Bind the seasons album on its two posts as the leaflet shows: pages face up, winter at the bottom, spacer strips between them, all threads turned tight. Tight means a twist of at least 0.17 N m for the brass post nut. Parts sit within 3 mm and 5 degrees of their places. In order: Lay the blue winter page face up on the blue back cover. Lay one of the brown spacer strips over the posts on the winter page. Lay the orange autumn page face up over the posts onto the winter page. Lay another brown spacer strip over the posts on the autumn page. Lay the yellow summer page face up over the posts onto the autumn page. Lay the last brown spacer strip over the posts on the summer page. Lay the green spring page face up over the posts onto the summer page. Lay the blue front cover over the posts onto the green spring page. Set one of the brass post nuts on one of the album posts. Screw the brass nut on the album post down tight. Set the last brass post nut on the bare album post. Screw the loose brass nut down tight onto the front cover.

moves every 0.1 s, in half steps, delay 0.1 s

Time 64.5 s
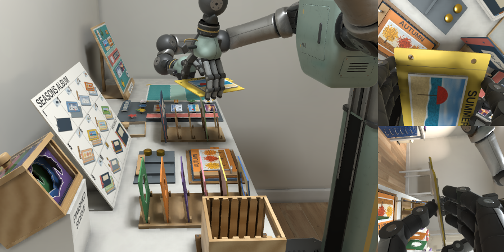C520 R519562531562500421500400500012t500484644i523513646m500514646r477514646e539548634 L513561504486598513438481576115t500567646i523434647m500434647r477434647e565474436

R494496509 L508502487500494500500
R486500522501500502500r500501500 L515510472499488498500
R477502534502496506500 L525520450499478496500
R473502542507492513500 L536528430498468494500e526516457
R480500534512488523500 L542532418497464492500e532518452
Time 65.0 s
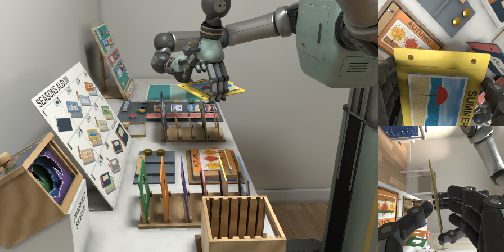C520 R516562536563502422502400499020t500480644i523518646m500518646r477518646e537542634 L516563498487598511431483570115t500567646i523434647m500434647r477434647e568476432

R495500524516482535500 L540534419497464492500e530524453
R503500518518478542500 L534542431497460492500e520528463
R508500514522476544500 L526552447497456492500
R506502515523476545500 L512566469497454490500
R506502515522476544500 L502576486497452490500
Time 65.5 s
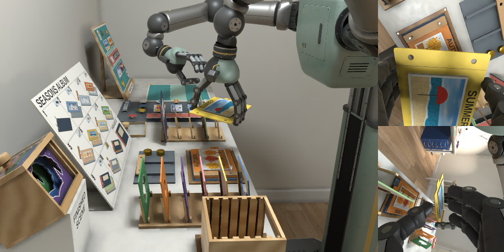C520 R513564543569534436534407488020t500480644i523518646m500518646r477518646e531513628 L525575479491599505409490540115t500567646i523434647m500434647r477434647e575483420

R505502514520476542500 L498580497496452491500
R508504514520476545500 L497580500496454491500
R509506513520476545500 L498568501498466494500e464532519
R509510513520476545500 L501554502499478498500
R511512512520476545500 L503536500499490498500
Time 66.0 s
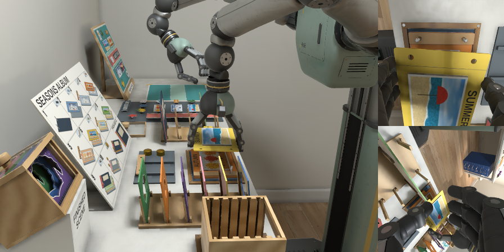C520 R514566548559571461571432484020t500480644i523518646m500518646r477518646e534492622 L524596476499600500400500499115t500567646i523434647m500434647r477434647e565493424

R512514513520476545500 L503522500
R509514513522478544500
R508516514520478542500
R509516513518478542500
R509514513516478540500 L503498500501500502500
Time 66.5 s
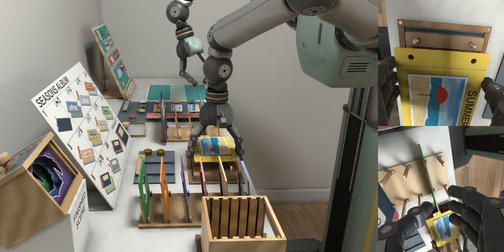C520 R515571552530595487595469493020t500480644i523518646m500518646r477518646e538481620 L524602476500600500400500495115t500567646i523434647m500434647r477434647e562496425

R507510510514484529500
R507506507508490519500
R505504504504496509500
hold
hold
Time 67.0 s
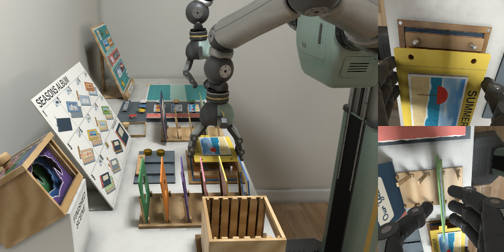C520 R516573554507600500600493504020t500480644i523518646m500518646r477518646e541476618 L524602476500600500400500495115t500567646i523434647m500434647r477434647e563496424

R501498502
hold
L502498499
L501500494
L501502492
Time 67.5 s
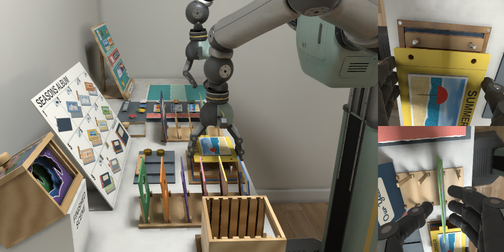C520 R516574554507600500600493504020t500480644i523518646m500518646r477518646e541476618 L524602476500600500400500495115t500567646i523434647m500434647r477434647e563496424

L501502492501500502500
L501500492
L503500490
L503500490
L501502492
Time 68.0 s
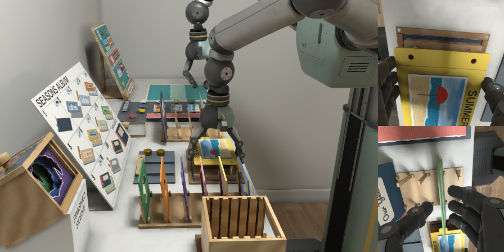C520 R516574554507600500600493504020t500480644i523518646m500518646r477518646e540476618 L524603473499600501400499495115t500567646i523434647m500434647r477434647e565497422

hold
L503502500
L502504503
L501508502
L501508502
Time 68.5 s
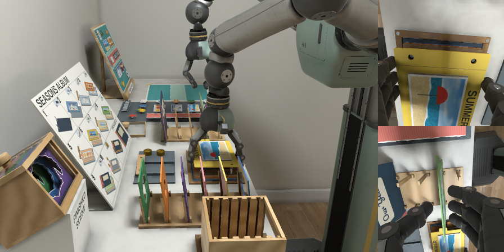C520 R516574554507600500600493504020t500480644i523518646m500518646r477518646e540476618 L524604472499600501400499495115t500567646i523434647m500434647r477434647e565498421

L503508500
L503508500
L503510500
L502508503e498522494
L502508503501500502500e500526493
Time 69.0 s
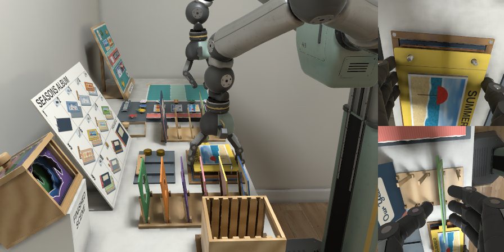C520 R516574554507600500600493504020t500480644i523518646m500518646r477518646e540476618 L524607472499600501400499495115t500567646i523434647m500434647r477434647e564499422

L503508500
L503508500
hold
L501500502
hold
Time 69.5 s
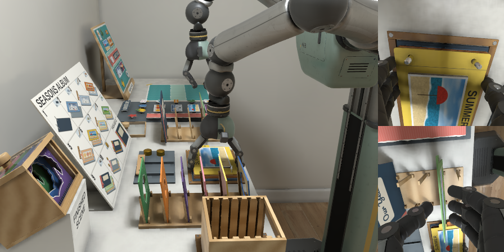C520 R516574554507600500600493504020t500480644i523518646m500518646r477518646e541476618 L524609472499600501400499495115t500567646i523434647m500434647r477434647e564503420

hold
R502512503 Lt500492502i500505502m500505502r500505502
R502526503e493510493 L501496502t500497501i500502501m500502501r500502501
R504542505 L501494502t500501500i500499500m500499500r500499500
R505550504i500499500m500499500r500499500 L501494502
R505542504t500504500i500496500m500496500r500495500 L503494500t500501500i500499500m500499500r500499500
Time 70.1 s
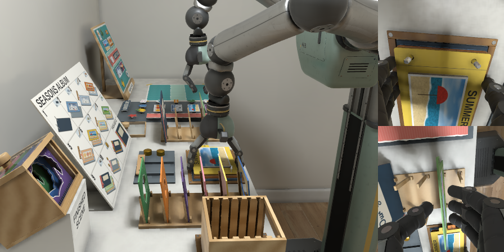C520 R516579554507600500600493504020t500480644i523518646m500518646r477518646e539478618 L524609472499600501400499495117t500568646i523433647m500433647r477433647e564503420

R505524504 L501492502i500499500m500499500r500499500
R506510501i500496500m500496500r500495500 L502482503t500503500i500497500m500497500r500497500
Rt500504500i500496500m500496500r500495500 L501468502500502500500t500505500i500495500m500495500r500495500
Ri500496500m500496500r500495500 L493454500500508500500t500505500
Rt500504500i500496500m500496500r500495500 L481450501500518500500
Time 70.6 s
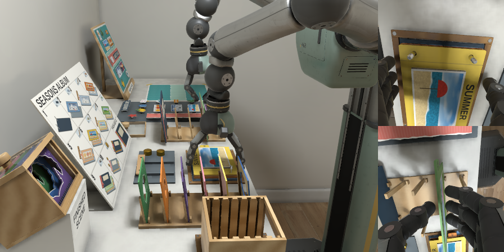C520 R517586555507600500600493504012t500483644i523514646m500513646r477512646e537482618 L524605472499600501400499495125t500571645i523429647m500429647r477429647e565501420

Rt500504500i500496500m500496500r500495500 L462462503499534498500
Ri500496500m500496500r500495500 L446480504499550498500t500501500
Rt500504500i500496500m500495500 L433494506499560498500
R501496502i500496500m500495500r500500499 L430500506498562501500e460488551
R500486503t500499500i500501500m500501500r500498499 L432500505498564501500
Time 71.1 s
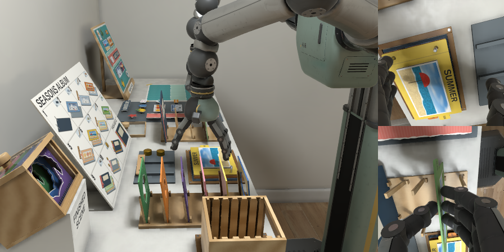C520 R517586554507600500600493504002t500488644i523508646m500507646r477507647e537482618 L512597473500600501405500532126t500575645i523427647m500427647r477427647e561496426

R500472503t500510495i500495498m500495497r500492497 L429498504498564501500
R496448501t500522488i500489495m500488494r500485494 L429500504500564500500e462514547
R494428502t500529481i500484492m500484491r500482491 L430502506500564500500e464518549
R494414499t500528483i500486493r500482491 L434502504500564500500e463520554
R497406500i500486493m500485493r500482491 L431500503498566501500e463520561
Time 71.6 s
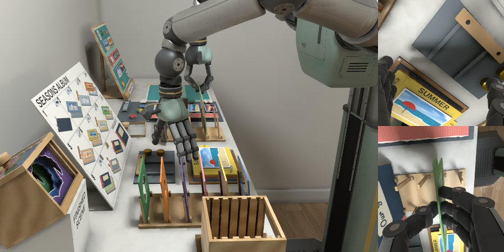C520 R515575555507600500600493504000t500491644i523505645m500505646r477505647e540476618 L492598474501600501439500580126t500575645i523427647m500427647r477427647e551496440

R501406502t500527483m500485493 L435500505498562501500e465518567
R501412502 L440500506498556501500e468526565
R503428500i500485492m500484492e532456482 L454498504500544500500e474526553
R503454500e528460480 L474500502500528500500
R503476500e517476486 L487498499500514503500
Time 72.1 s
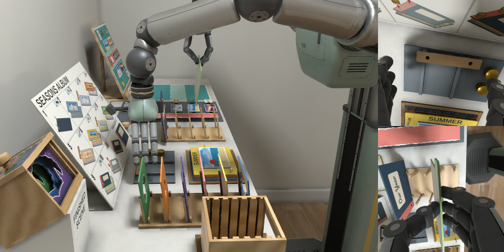C520 R514552555507600500600493504000t500492643i523506646m500505646r477505647e549464618 L475598474501600500489500599126t500575645i523427647m500427647r477427647e543502455

Re503496490
R503500500
L503498500500500500500
hold
hold
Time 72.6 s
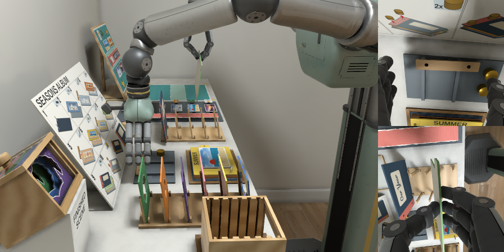C520 R514549554507600500600493504000t500492643i523506646m500505646r477505647e552461617 L473598474500600500495500600126t500575645i523427647m500427647r477427647e542502457

R503496498498502494500 L502506503500498500500
R504494492495506486500 L501516504
R502494486488514474500 L497530507500496500500
R503492483484520465500 L495540511500496500500
R502496482481522460500 L495542511500496500500e488544518
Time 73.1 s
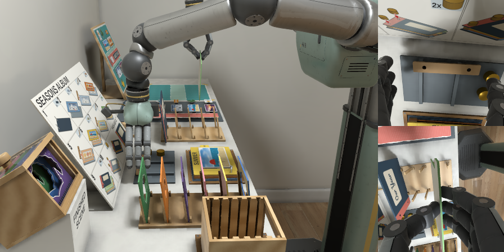C520 R515548552518598495598482499000t500492643i523506646m500505646r477505647e549463616 L472602475500600500493500600126t500575645i523427647m500427647r477427647e541505459

R504500478480522458500 L499536506t500499500i500501500m500501500r500501500e491544511
R506508478481522457500t500525484i500484492r500481490 L502524503t500495500i500505500m500505500r500505500
R506512478481524457500 L504514502t500492500i500508500m500508500r500508500
R506520478480524458500 Lt500490499i500510499m500510499r500510499
R506526478478524456500 Lt500490499i500510499m500510499r500510499
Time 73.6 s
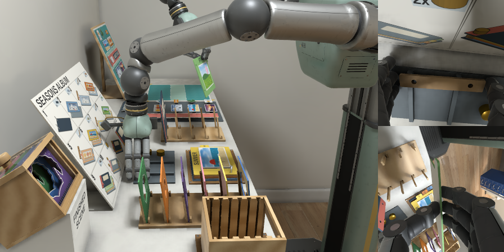C520 R516549546550581471582444486000t500492643i523506646m500505646r477505646e540476618 L471611476500600500492500600122t500571646i523432647m500432647r477432647e540512461

R506530478480524458500 Lt500494501i500510500m500499500r500510500
R506532478480522458500 Lt500498502i500498501m500502502r500498501
R508532477478522456500 Lt500493504i500498502m500508503r500498502
R508530477480524458500 L504500499t500489504i500500501m500513503r500499501
R509528479481524457500 Lm500510502r500504501
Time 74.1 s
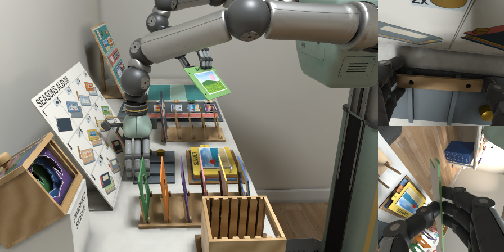C520 R518557539568548445549414485000t500492643i523506646m500505646r477505646e532503626 L471611477500600500492500600117t500567646i523439648m500433647r477438647e540512461

R509524479481524457500 Lt500487502i500506500m500512502r500507500
R510520476480524458500 Lm500513502
R509518479481522460500 L504500499t500487501m500514502r500505500
R507514485485516469500 L503492498t500487501i500502500m500517502
R506508488490510480500 L506482498500498500500
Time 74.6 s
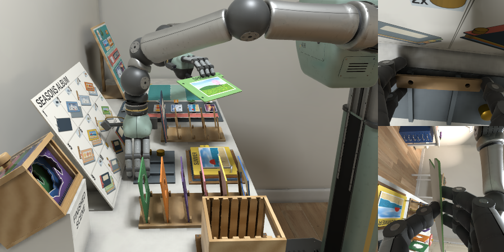C520 R519563533566510425509401495000t500492643i523506646m500505646r477505646e536537635 L471610477500600500492500600115t500565646i523444648m500432646r477443647e540512460

L519466496500486500500i500502500r500504501
R505498496499502498500 L536458491500472500500
R504498499 L559462487498454501500
Rt500525485i500483491 L580472484498436501500
L592476480501426502500e544486411
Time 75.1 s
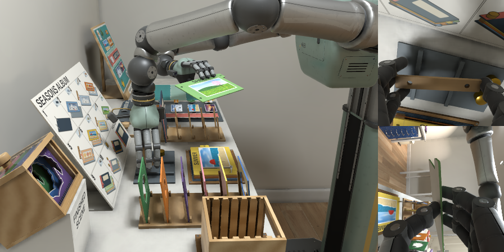C520 R519564531562501422500400499000t500492643i523506646m500505646r477505646e538545636 L478603475500600500471500596114t500564646i523446648m500432645r477447648e544507450

L595478481501422502500e549480420
L596486483500420500500e546484434
R503498500 L596494483500420497500e547486442
L596500483502420499500e548498443
L596506483500422500500t500489501m500519503e548512443
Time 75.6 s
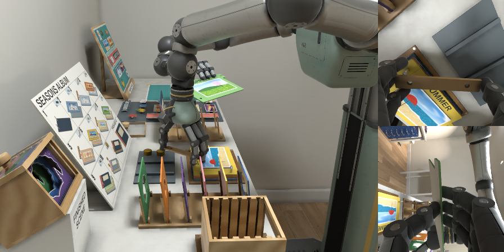C520 R520564531562501422500400499000t500492643i523506646m500505646r477505646e538545636 L504599470499600500415500552114t500564646i523446648m500432645r477447648e558502428

L584510484500430500500e540514456
L569512487500442497500e532498469
L546510492500462497500e516492488
L522508496499482498500
L507504500500494500500
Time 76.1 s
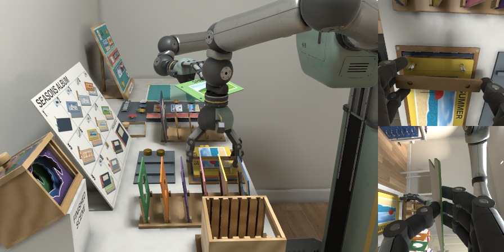C520 R520564531562501422500400499000t500492643i523506646m500505646r477505646e538545636 L524602466500600500400500497114t500565645i523446648m500433645r477447648e569502417

hold
Rt500524486
hold
L503498500
L503500498
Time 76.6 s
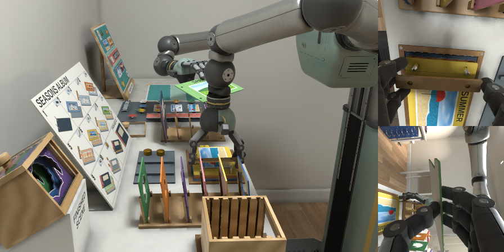C520 R520564531562501422500400499000t500492643i523506646m500505646r477505646e538545636 L524602466500600500400500494114t500565645i523446648m500433645r477447648e569503416

L503502493
L501504492
L500502490
L500502490
L501502492
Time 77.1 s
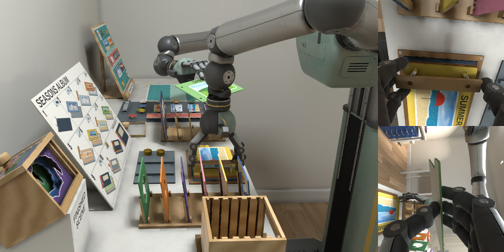C520 R519564531562501422500400499000t500492643i523506646m500505646r477505646e538545636 L524603464500600500400500495114t500565645i523446648m500433645r477447648e570503415

L502504496
L502504499
L503506500
L503508500
L503508500
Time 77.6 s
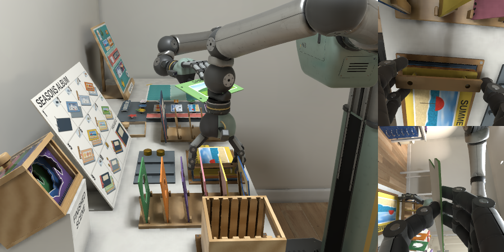C520 R519564531562501422500400499000t500492643i523506646m500505646r477505646e538545636 L524605463500600500400500495114t500565645i523446648m500433645r477447648e570504415

L502508503
L502508503
L503508500t500489502m500520503
hold
Rt500524487i500482490 L503498500
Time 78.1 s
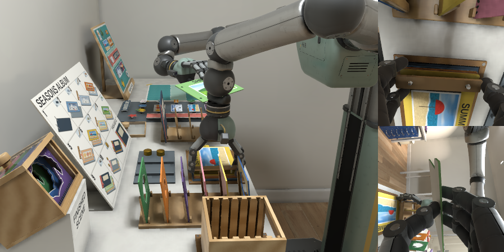C520 R520564531562501422500400499000t500492643i523506646m500505646r477505646e538545636 L524607463500600501400501495114t500565645i523446648m500433645r477447648e570505415

hold
hold
hold
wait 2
L503498500498500501500t500493502m500512503
L503496500t500499500m500502500
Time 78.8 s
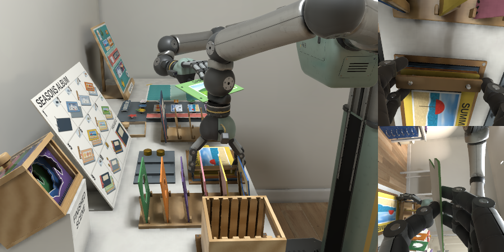C520 R520564531562501422500400499000t500491643i523506646m500505646r477504646e538545636 L524607463500600500400500495114t500565645i523446648m500433645r477447648e570505415

L501494502t500501500i500499500m500499500r500499500
hold
L501494502t500501500i500498500m500500501r500498500
L503492500t500501500i500498500m500500501r500498500
L504482502500502500500t500504500i500495500m500496500r500495500
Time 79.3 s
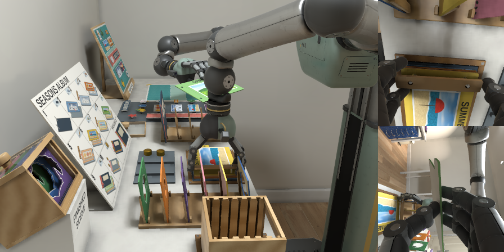C520 R519564531562501422500400499000t500491643i523506646m500505646r477504646e538545636 L524606463500600500400500495119t500567645i523445648m500431645r477446648e570505415

L504466505500504500500t500506500i500488499m500494500r500488499
L502438506501512502500t500507500i500485499m500493499r500487499
L501414509501522504500t500506500i500484498m500493498r500485498e517456500
L501400512502532506500t500506499i500489498r500488498e524436502
L499396513502538506500m500498499r500492498e525438504
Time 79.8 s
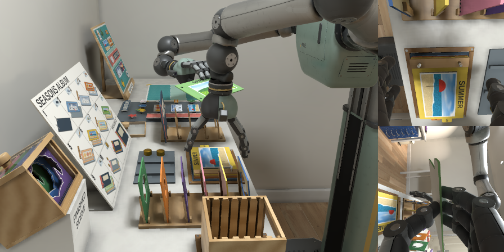C520 R519564531562501422500400499000t500491643i523506646m500505646r477504646e538545636 L524590465497600501400497507126t500576644i523427647m500422644r477429647e573499414

L498396511502540506500t500502499i500498499m500501500e527438507
L498398511504540505500m500502501e531434512
L494404519504540505500m500502502e523442515
L492414530502538506500e512448523
L488438555502536506500e493448537
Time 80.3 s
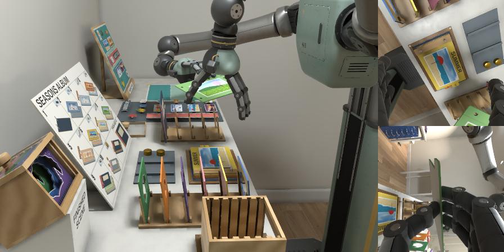C520 R520564531562501422500400499000t500491643i523506646m500505646r477504646e538545636 L523563469492600506411491544126t500578643i523424645m500422645r477424646e582481416

L480464578504532505500m500501500e471460548
L475480595504530505500e455474554
L474488600504530505500e449482559
L477488601504530505500e448492557
L480488591504528505500e451498552
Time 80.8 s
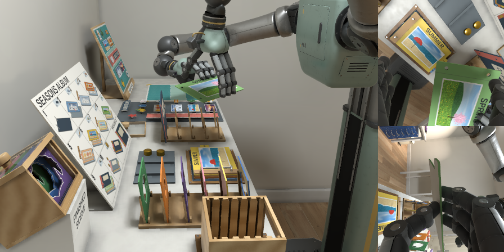C520 R519564531562501422500400499000t500491643i523506646m500505646r477504646e538545636 L517555492490599510429486568126t500578643i523424645m500424645r477424646e575471429

L486492569504520505500
L490494544502512503500
L495496521501506502500
hold
hold
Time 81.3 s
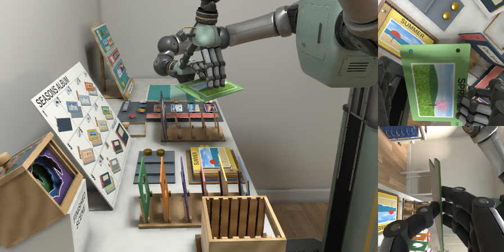C520 R519564531562501422500400499000t500491643i523506646m500505646r477504646e538545636 L513554506489599513439483578126t500578643i523424645m500423645r477424646e567470439

hold
hold
L506508498503496500500t500498501i500502501m500501501r500502501
L509520496507490500500t500497501i500501500m500501500
L508536494509488499500t500493503i500503501m500503501r500504501
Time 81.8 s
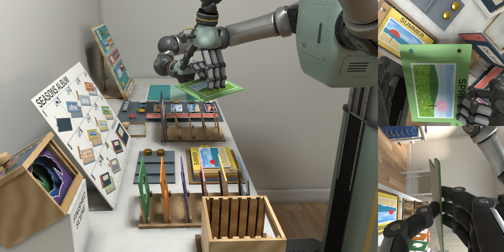C520 R519564531562501422500400499000t500491643i523506646m500505646r477504646e538545636 L514555505489598514437482576126t500578644i523424646m500424645r477424646e567471438

L505544494507488500500t500497501m500503501
L505538496504492499500t500495501i500505501m500506501r500505500
L503524500t500494500i500508501m500508501r500507500
L501508504t500491500i500510500m500510500r500510500
Lt500492500i500504500m500504500r500504500
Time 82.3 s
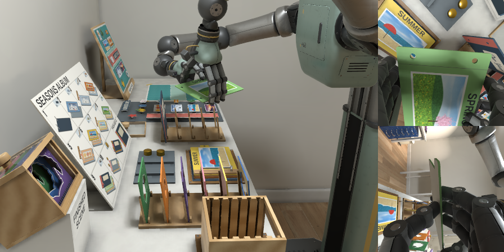C520 R519564531562501422500400499000t500491643i523506646m500505646r477504646e538545636 L514564504489598518432479570120t500570645i523432647m500432647r477433647e565477433

Lt500502500i500499500m500499500r500499500
Rt500523487i500482489r500481489 L503498500t500497502i500502501m500502501r500503501
Lt500491503i500506502m500506502r500507502
Lt500486504i500508502m500508502r500508502
hold
Lt500486502i500507501m500507501r500508501
Rt500518491i500486492m500488494r500485492 Lt500487502
R503496500t500506497i500495498m500496498r500495498 L503498500
Rt500499500i500501500m500501500r500501500 L503496500
